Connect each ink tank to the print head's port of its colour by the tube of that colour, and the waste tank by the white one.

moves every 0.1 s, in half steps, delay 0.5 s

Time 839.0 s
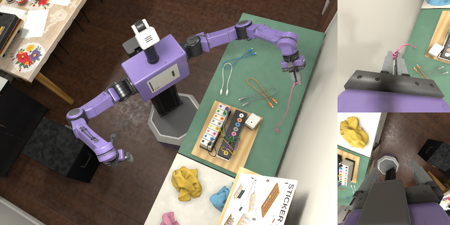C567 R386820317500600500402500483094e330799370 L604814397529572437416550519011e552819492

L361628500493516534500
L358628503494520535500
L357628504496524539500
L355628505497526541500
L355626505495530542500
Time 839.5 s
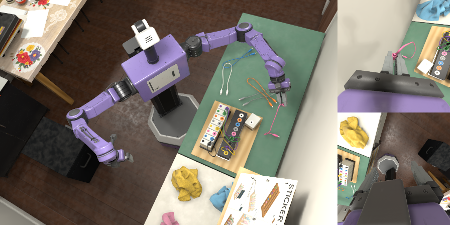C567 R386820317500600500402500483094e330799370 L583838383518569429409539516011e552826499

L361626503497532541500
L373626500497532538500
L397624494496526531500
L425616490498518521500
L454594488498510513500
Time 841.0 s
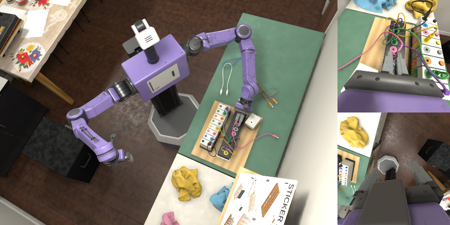C567 R386820317500600500402500483094e330799369 L537890381466561429410500543011e551835501

hold
hold
L500498500
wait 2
L490498480
L480500458
L471504442
L471510439
L478516452
L484520468
L492522486
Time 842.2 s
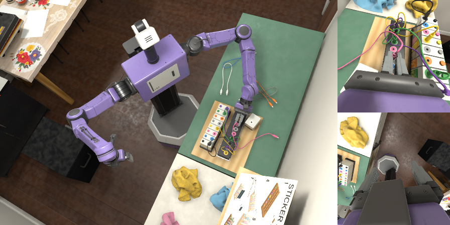C567 R386820317500600500402500483094e330799369 L536890380466561429410500543011e551836499

L496522496
L499518499
L499516499
L500514500
L500516500
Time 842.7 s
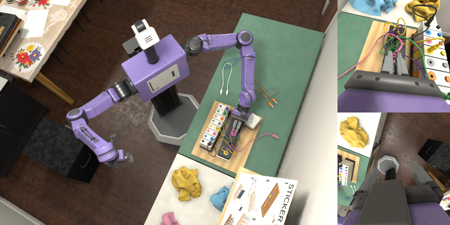C567 R386820317500600500402500483094e330799370 L532892371466562429410500543011e552838491

L500516500501500499500
L501518501
L501516501504500499500
hold
hold
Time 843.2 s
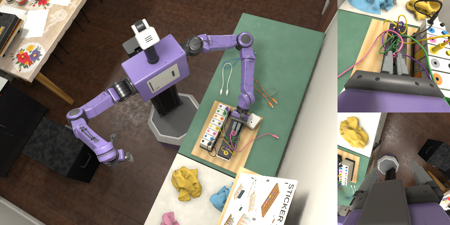C567 R386820317500600500402500483094e330799369 L531896370466561429410500543011e552839490

hold
hold
L500522500504502499500
L500532500506502497500
L500538500
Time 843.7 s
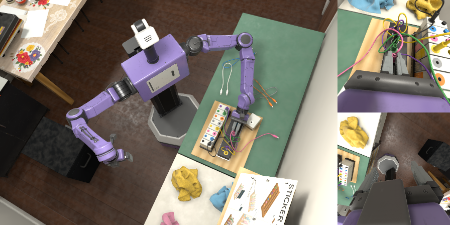C567 R386820317500600500402500483094e330799370 L531897370466562429410500543011e552840490

L500542500509500498500e499516490
hold
hold
hold
hold
hold
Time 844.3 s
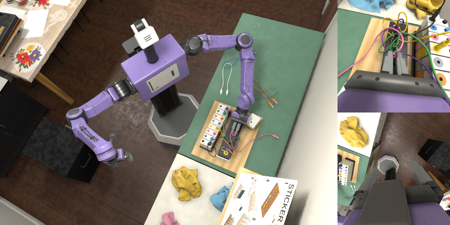C567 R386820318500600500402500483094e330799369 L531897370466562429410501544011e552840489

L501530501
L501518501504500502500
L501506501501500501500
L501502501
L501500501501500501500
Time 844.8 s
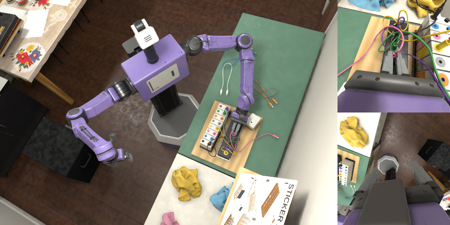C567 R386820318500600500402500483094e331799370 L531898370466562429410501544011e552841489

L501498501
hold
hold
hold
L501498501500500500510
hold
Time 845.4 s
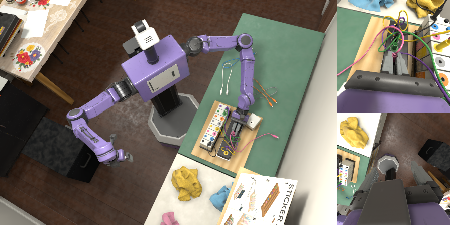C567 R386820317500600500402500483094e331799370 L531898370466562429410500544011e552841490

hold
hold
L503494506
L508480517
L514466530
L520454542
